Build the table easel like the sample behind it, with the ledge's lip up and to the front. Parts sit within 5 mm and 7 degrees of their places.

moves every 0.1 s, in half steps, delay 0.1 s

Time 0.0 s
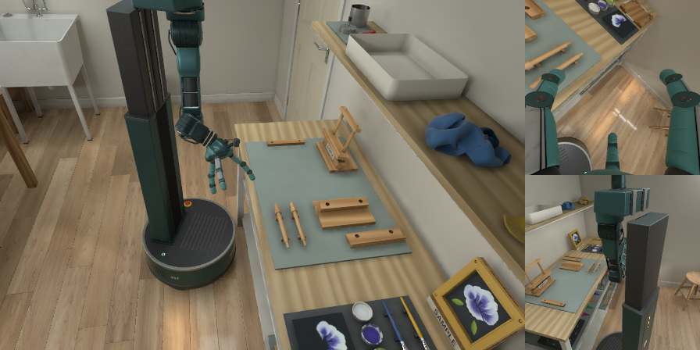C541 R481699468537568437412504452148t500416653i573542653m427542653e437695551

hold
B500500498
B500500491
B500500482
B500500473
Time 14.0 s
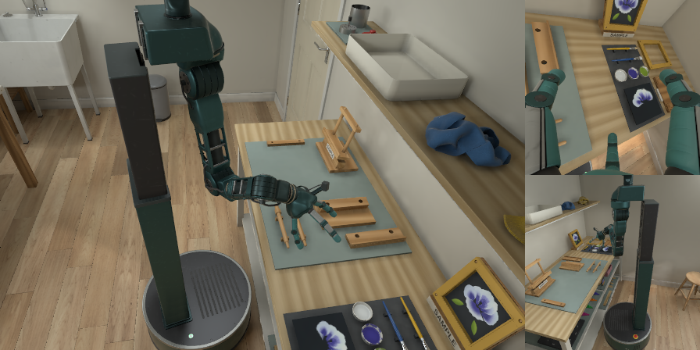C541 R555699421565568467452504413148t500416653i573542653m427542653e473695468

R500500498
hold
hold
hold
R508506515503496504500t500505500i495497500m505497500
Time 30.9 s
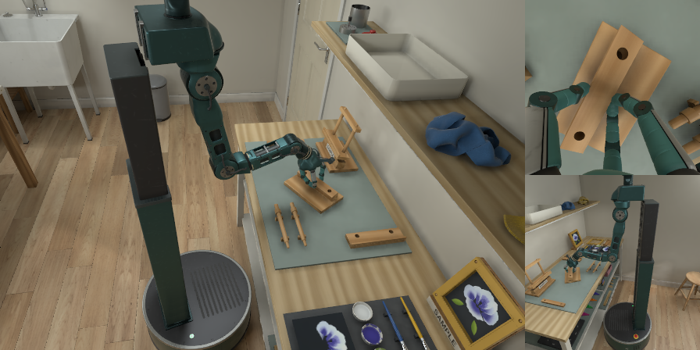C541 R565740519528595488424514436023t500453652i506503654m494503654e474696490

Rt500499499i501501499m499501499
Rt500499500i501501499m499501499
Rt500495500i505503499m495503499
R500498500t500489500i513508499m486508499
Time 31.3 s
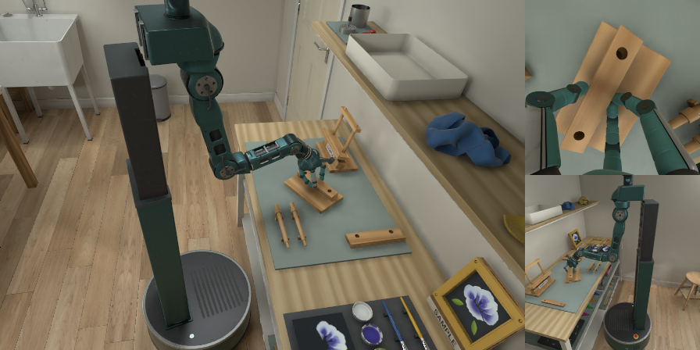C541 R565740519528595488424514436028t500451652i508505654m492505654e474696490

R500494500t500484500i522513499m478513499
R500486500t500483500i528516499m471517499
R500474500t500485501i530517500m471517500
R498464500t500483501i526515500m475515500
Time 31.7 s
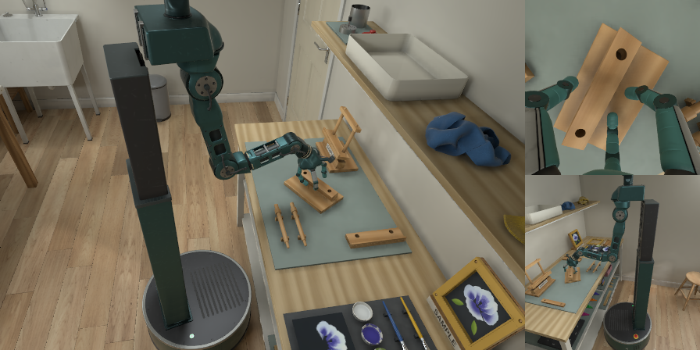C541 R565739519528595488424515436067t500435652i526515653m473515653e474696490

R498462500t500486500i519511499m482510500
R500468500t500493499
R500482500t500500499
Rt500503500i502501500
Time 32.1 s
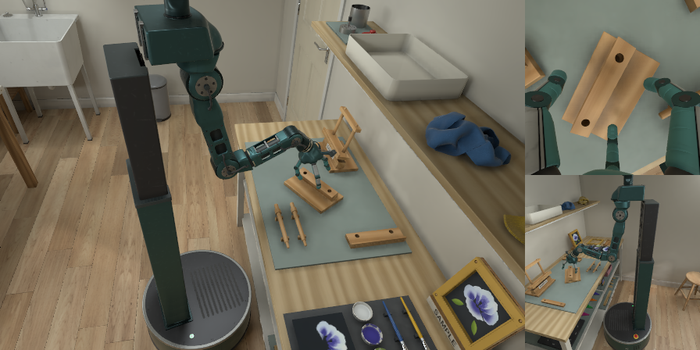C541 R564731519528595488424515436119t500418652i553531652m447530653e475696491

R500500500t500504500
Rt500504500
Rt500504500
R500500498t500509500i497499500m502499500
R495500491502502502500t500513500i493496500m507496500
R488500484503504504500t500517500i490494500m510494500
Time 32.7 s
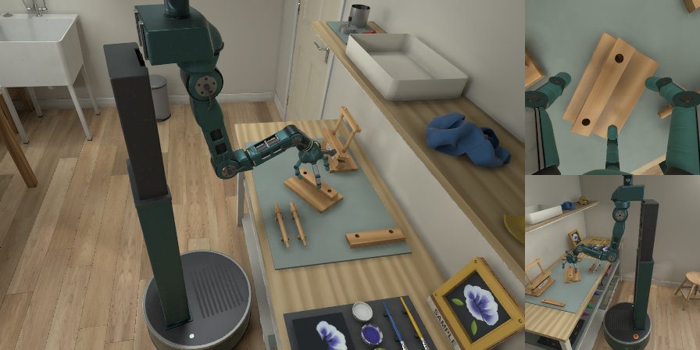C541 R564731519528595488424514436115t500426653i554531652m447531653e476696491

R485502480503504504500t500514500i489494500m510494500
R483500476502504502500t500510500i490494500m510494500
R478500469505506503500t500506500i490494500m510494500
R471502464507508505500t500506500i491495500m509495500
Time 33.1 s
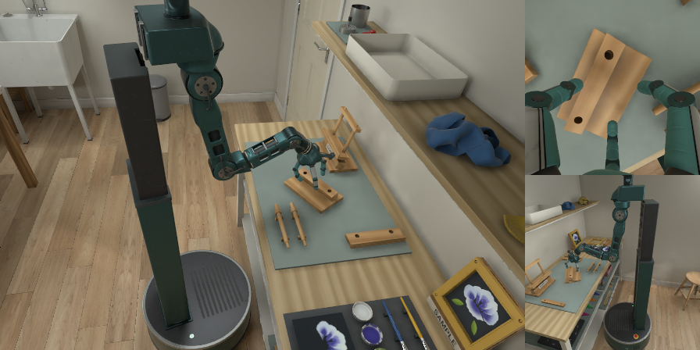C541 R561731514526596489422514439086t500444653i542524652m458524653e473696489

R465502454507510505500t500507500i496498500m505497500
R463502449507512505500t500511500i497498500m503498500
R461502449509512505500t500512500
R461502449510512503500t500503500i494496499m506496499
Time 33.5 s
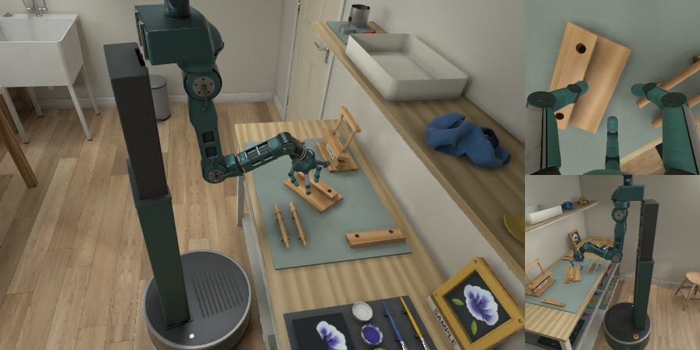C541 R554731505522597493417514446069t500452653i535520653m465520653e465697486

R460502447510512501500t500510498i484491495m516491495
R460502447510512499500t500501500i499500500m501500500
R460502447510512497500t500503500i504502501m495503501
R460504447510512497500t500499501
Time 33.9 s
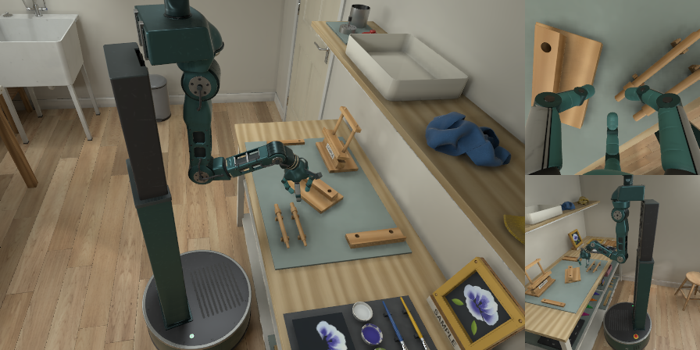C541 R546732495521598498413517454049t500461652i526515650m474515651e454697484

R458504447509512495500
R458502447509514493500
R458502447509514491500
R460504447509514489500
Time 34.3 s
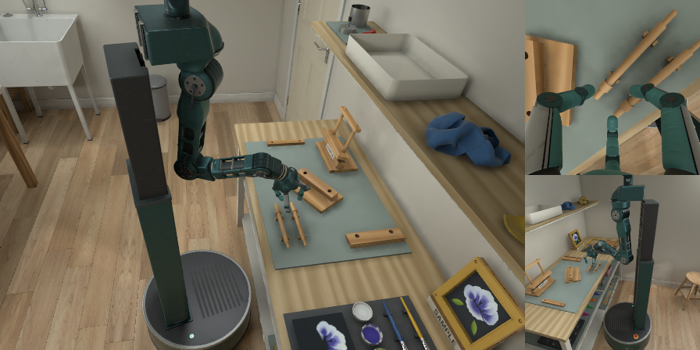C541 R536732482525597505410525465060t500461653i533519652m467519653e443696488

R461504449509516489500
R461504451507516489500
R470512458505514489500
R479522467503512492500
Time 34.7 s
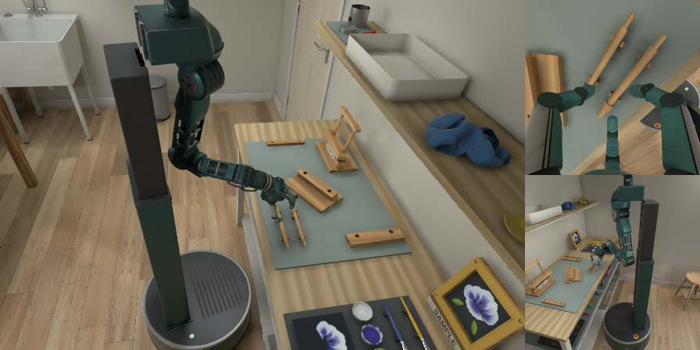C541 R529733472533594508409534476060t500461653i533519652m466519653e438693500

R491528479501506494500
R501528490
R503524495500502500500
R504518499
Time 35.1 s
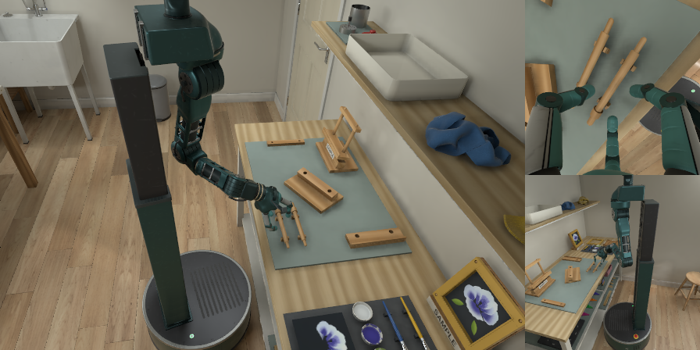C541 R525738466540591507410541483060t500461653i533519652m466519653e439692504

R502510502
hold
hold
hold
hold
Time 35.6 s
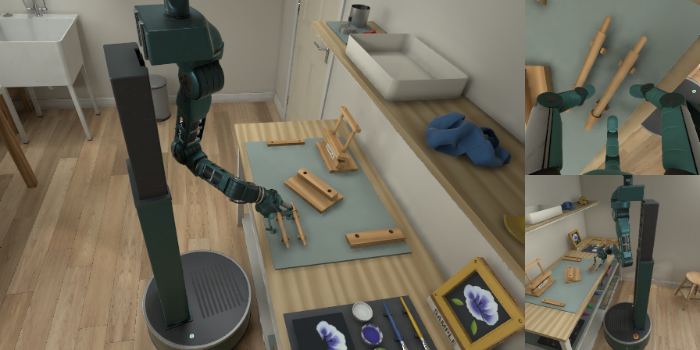C541 R526740466540591507410540484060t500461653i533519652m466519653e439692504

R504508501t500505500i496498500m505497500
R510518501500498498500t500508498i491495498m509495498
R512524500t500502500i499499500m502499500
R512524500500500500500t500504499i496498499m505497499
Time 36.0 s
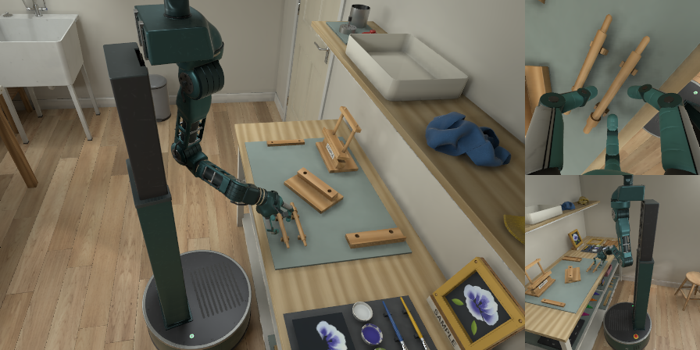C541 R527742466540591507410541483053t500465652i530517652m470517652e439693503

R510520503t500511497i487493496m513492495
R506514501t500502500i497498500m503498500
R502508502t500497501i503502501m496502501
hold
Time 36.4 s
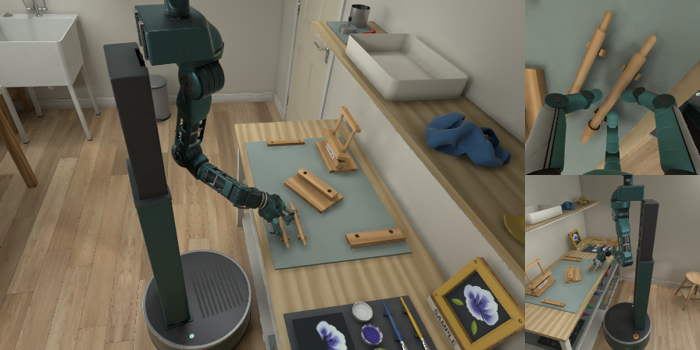C541 R529747466540591507410541483035t500472651i522513650m479512650e440693501

hold
Ri502501501
Rt500510501i491495501m509495501
Rt500510503i491495501m509495501
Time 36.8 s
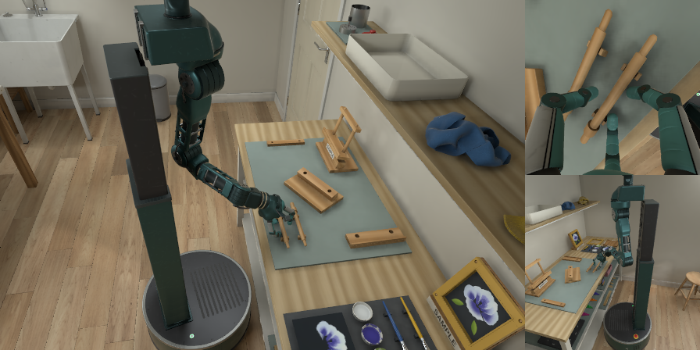C541 R529747466540591507410541483049t500467652i528516652m472516652e440693501

Rt500511502i491495500m509495500
Rt500514499
hold
Rt500509498
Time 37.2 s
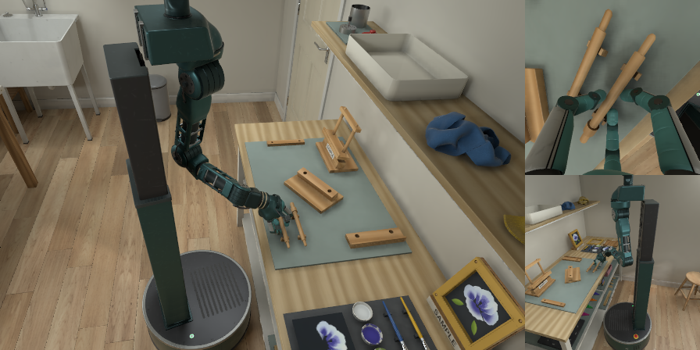C541 R529747466540591507410541483026t500482654i519511653m480511653e440693501

Rt500512496
Rt500516494i498499499m503499499
Rt500520492i497498499m504498499
Rt500522490i496498498m505497499
Rt500524487i495497497m506497498
Rt500526484i494496497m507496498
hold
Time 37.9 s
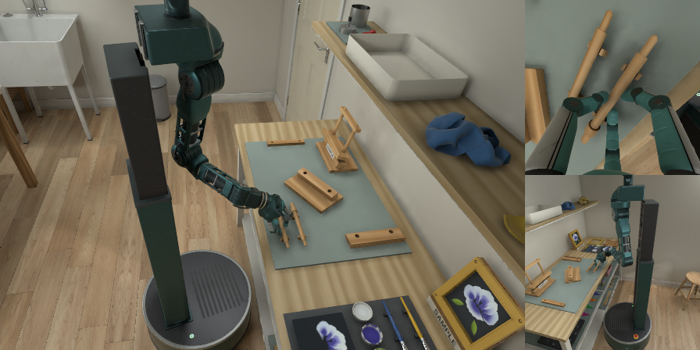C541 R529747466540591507410541483024t500485654i520512653m480512653e440693501

R500500500
R500494500
R500486500t500503498i498499500m502499499
R500474500t500505497i497498500m503498498
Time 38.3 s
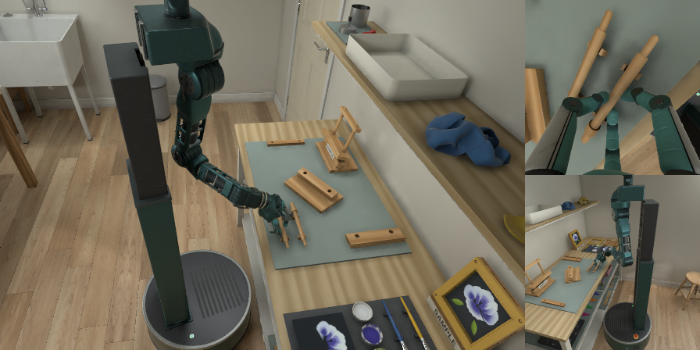C541 R529747466540591507410541483024t500486654i520512653m480512653e440693501

R500464500t500508496i496498500m504498497
R500462500t500513493i495497499m505497496
R500466500t500517492i494497498
R500480500t500520490i493496497m506496497
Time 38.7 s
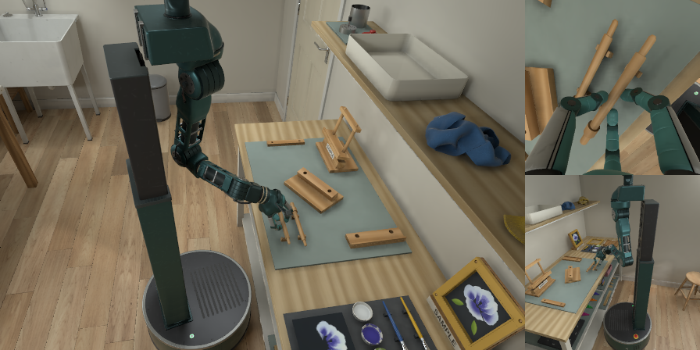C541 R529740466540591507410541483024t500484654i520511653m480511652e439693501

hold
hold
R507496505497494496500
R512490511493486493500
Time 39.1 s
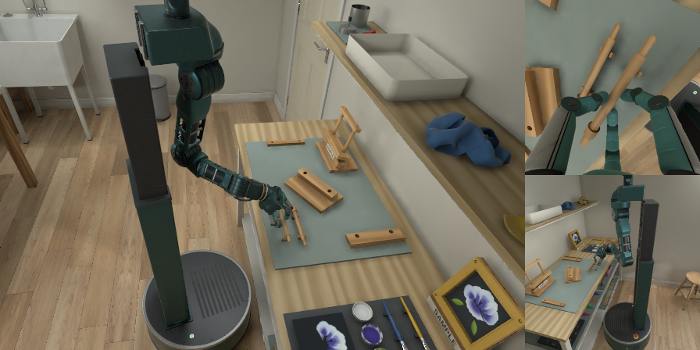C541 R529737466540591507410541483024t500485653i520511653m480511652e439693501

R514490512489484491500
R516490512486482490500
R518486516486478486500
R523484519484476484500
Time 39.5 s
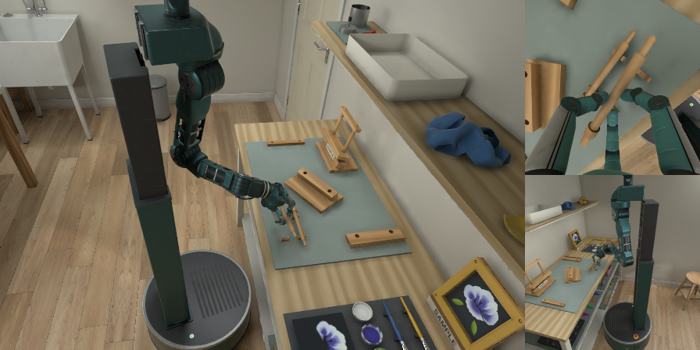C541 R532735469545589505416544470024t500485653i520511653m480511652e439693500

R523484521481474482500
R523482521481472482500
R525482523481474480500
R525484523481474480500
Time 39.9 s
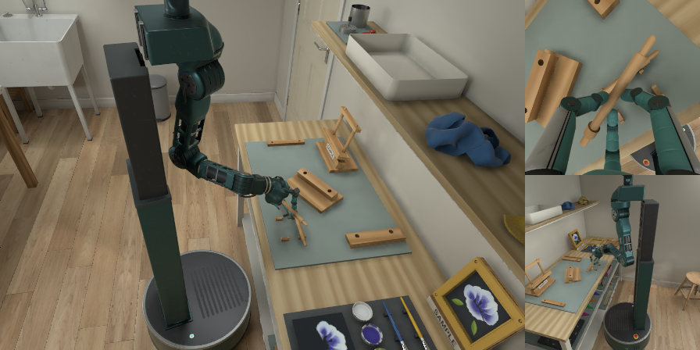C541 R537731473555583503430549448024t500485653i520511653m480511652e438693499

R523484523483474478500
R525482523483476476500
R527482521483478476500
R527482521482480474500
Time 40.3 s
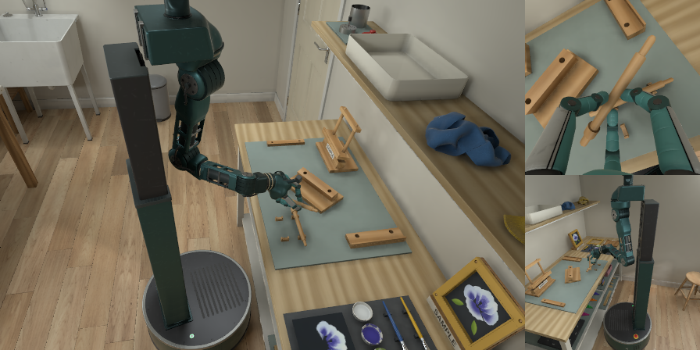C541 R543727478568574504450550429024t500485653i519511653m480511652e438694497

R525482523484480472500
R525484523484480472500
R525484523484482472500
R528482524484482470500
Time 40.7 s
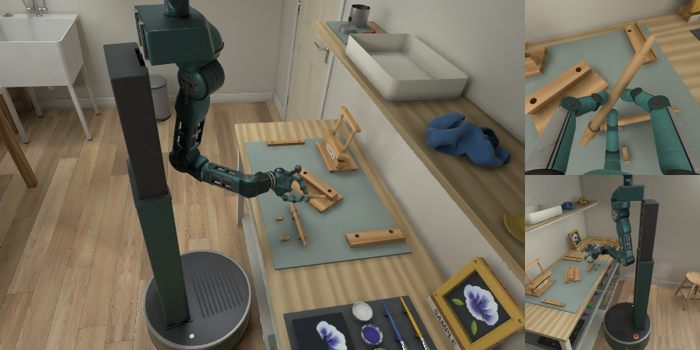C541 R550723483581559506472548417024t500485653i519511653m480511652e439694495

R528482524484484470500
R527482523483486468500
R527482523485488468500
R530482524485488468500
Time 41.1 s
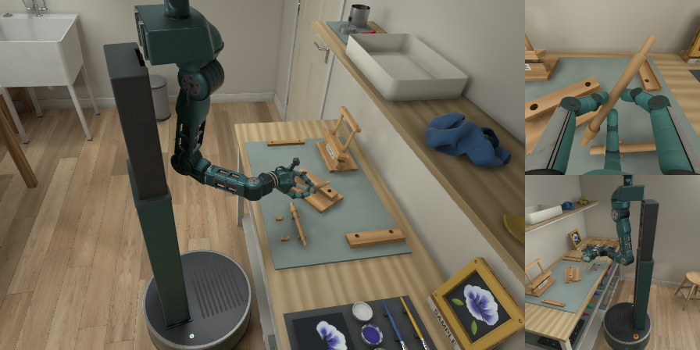C541 R556719488591540510492541409024t500485653i519511653m480511652e442695492

R530482526485490466500
R530482524487492465500
R532480524487494465500
R532480526487494465500
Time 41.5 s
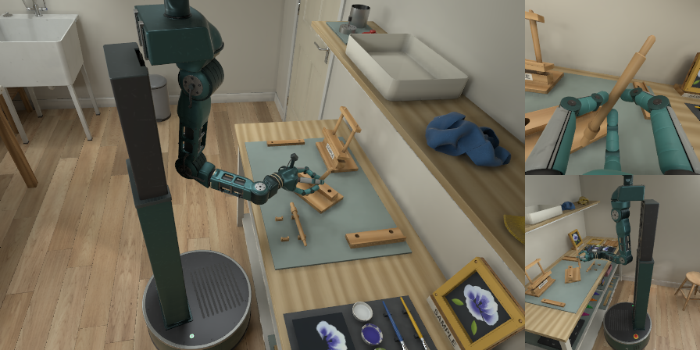C541 R563714494598517514508531405024t500485653i519511653m480511652e446696489

R532482526487496465500
R532482526489498463500t500504499i499499499m501499501
R530486524489500467500t500507498i498499498m502499502
R525494521490500473500t500511497i498499497m504498502
